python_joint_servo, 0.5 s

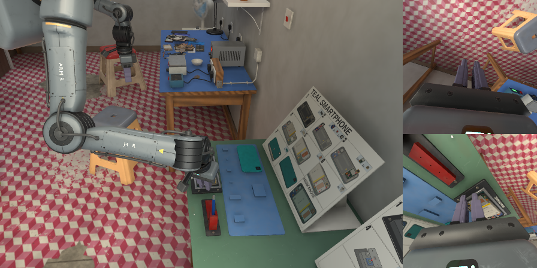R joints -28 10 60 94 -75 -43 9, 176 -552 40, 33 3 -94, -17 98 -3, 13. L joints 74 18 -102 85 -72 -13 118, 455 71 136, -1 0 -100, 62 79 -1, 15. Torso joints 588. Base. Camera -405 -906 721, 68 44 -58, 56 -83 3
right.servo_j([-0.480, 0.173, 1.053, 1.635, -1.303, -0.751, 0.165])
right.gripper.move(0.013)
left.servo_j([1.292, 0.312, -1.777, 1.483, -1.256, -0.231, 2.068])
left.gripper.move(0.015)
torso.move(0.588)
base.move(0.000, 0.000, 0.000)

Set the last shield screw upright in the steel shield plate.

right.servo_j([-0.732, 0.493, 0.786, 1.494, -1.262, -0.308, -0.092])
left.servo_j([1.293, 0.314, -1.777, 1.484, -1.257, -0.232, 2.068])
